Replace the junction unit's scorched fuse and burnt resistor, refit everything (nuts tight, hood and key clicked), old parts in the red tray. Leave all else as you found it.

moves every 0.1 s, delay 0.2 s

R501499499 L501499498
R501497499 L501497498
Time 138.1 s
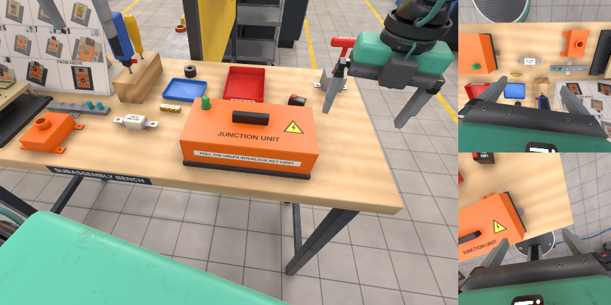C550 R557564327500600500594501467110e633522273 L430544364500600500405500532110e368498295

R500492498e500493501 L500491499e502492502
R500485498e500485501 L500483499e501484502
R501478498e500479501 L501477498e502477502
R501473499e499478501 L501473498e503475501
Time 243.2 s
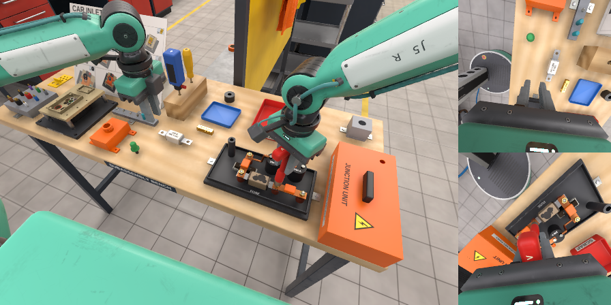C550 R530604328499600500450499587021e580484282 L450595362500600500538500592019e366550322

R501503498500514500500
R502506499
R501506499
hold
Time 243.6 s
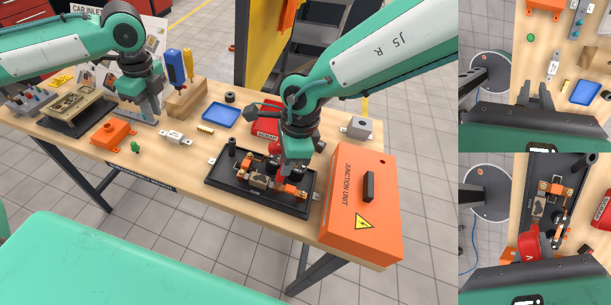C550 R530604327500600500503500600021e570480280 L450595362500600500538500592019e367550322

hold
hold
hold
R501499499500475501500
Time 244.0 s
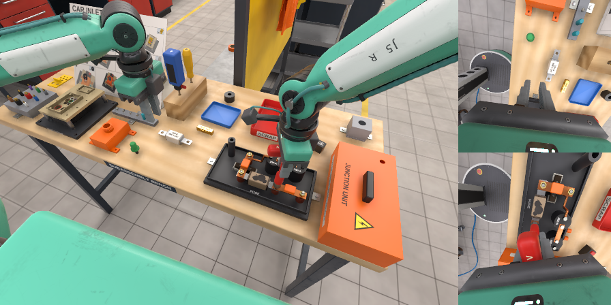C550 R530606327500600500503500600021e569480281 L450596362500600500538500592019e367550322

R500499499500451501500
R500500500500440501500
R500500500500439501500
R499499499500439501500
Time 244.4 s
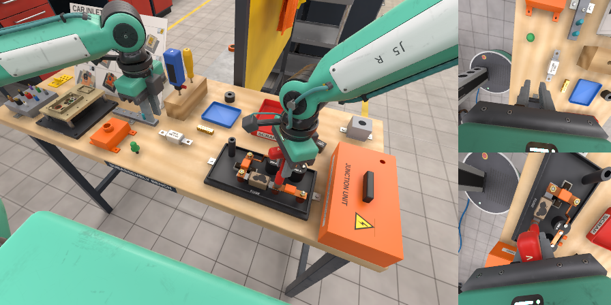C550 R530606328500600500469500595021e575483282 L450595362500600500538500592019e367550322

R499499499500440501500
R499499499500440501500
R499499499500439501500
R499499498500439501500
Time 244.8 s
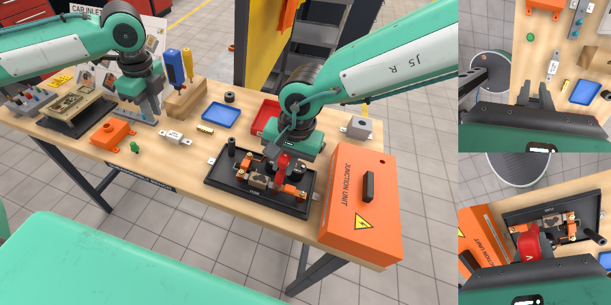C550 R530606328500600500406500535021e589492287 L450595362500600500538500592019e366550322

R499499498500439501500
R499499498499440501500e519524506
R500499498499440501500
R500499497500439501500e515521505
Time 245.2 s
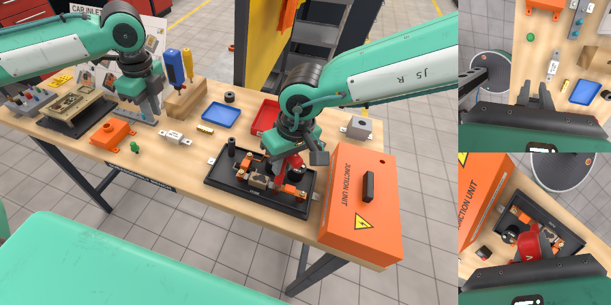C550 R529606328500600501420501440021e601504290 L450595362500600500538500592019e366550322

R500499497500439501500
R500499497500439500500
R500499498499439500500e509519504
R501499498499439500500
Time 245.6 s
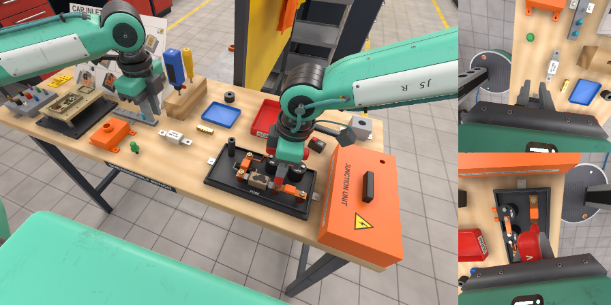C550 R529606327500600501485501401021e605511292 L450595362500600500538500592019e366550322

R501499498500440501500e508517503
R501499498500440501500
R501499498500439500500
R501499498500439500500e506515502
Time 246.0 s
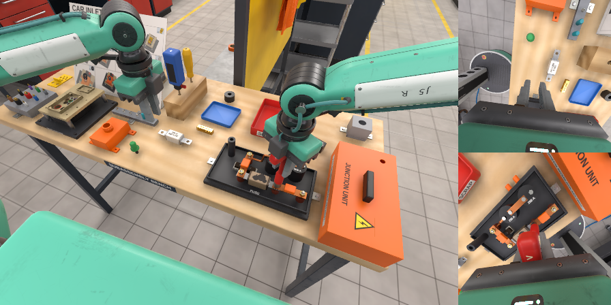C550 R529606327500600500567500426021e609518293 L450595362500600500538500592019e366550322

R501499499500439501500
R501499499500439501500e506513501
R501498499501443501500
R501493499501464501500
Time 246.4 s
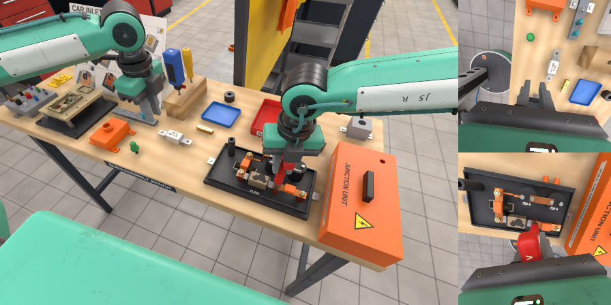C550 R530606327500600500600500506021e612524294 L450595362500600500538500592019e366550322

R500489499501490500500
R500491499500522500500e496490499
R499496498500547500500e494487499
R499498499500559500500e494487499
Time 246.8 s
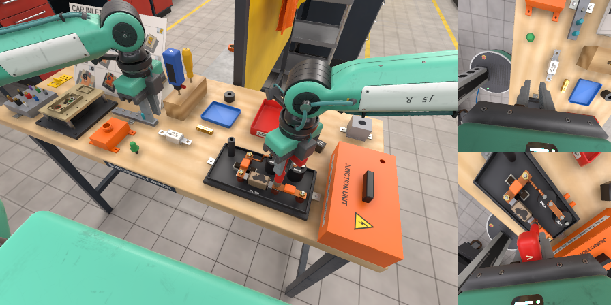C550 R530604327500600500584500555021e614526293 L450595362500600500538500592019e366550322

R500499499500561500500
R500498499500561500500e493487499
R500499499500560500500
R500498499500560500500e492485498
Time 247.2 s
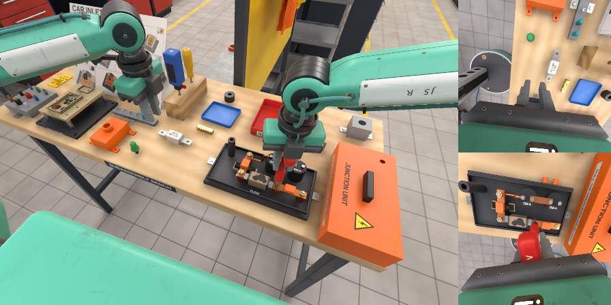C550 R529603327500600500598500481021e611520293 L450595362500600500538500592019e366550322

R500499499500561500500
R500498499501561500500e490483497
R501499499501561500500
R501499500500561500500e488481496
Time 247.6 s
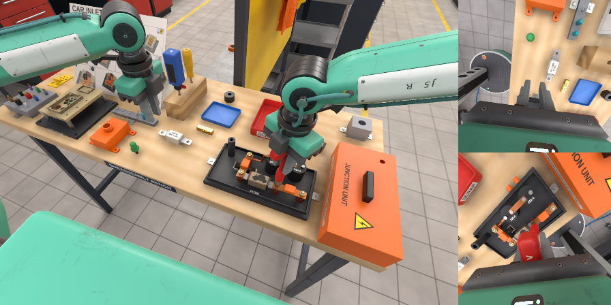C550 R529603327500600499548500412021e608514292 L450595362500600500538500592019e366550322

R501499500500561500500
R501498500500560500500
R501498499500560500500e484480495
R502498499501561500500
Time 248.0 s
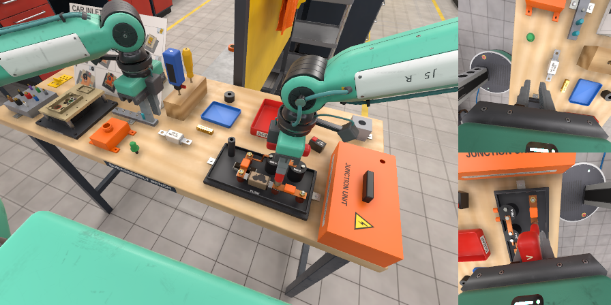C550 R529603328500600500461500408021e603506290 L450595362500600500538500592019e366550322

R502498499501561499500
R502499498500561500500e478479494
R502499499500561500500
R502498498500561500500
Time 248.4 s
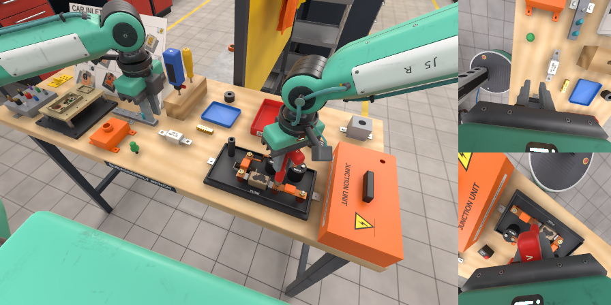C550 R530603328500600500404500472021e596496287 L450595362500600500538500592019e366550322

R502498498500560500500
R502499498500560500500e467480492
R501499498500561499500
R501498497500561499500
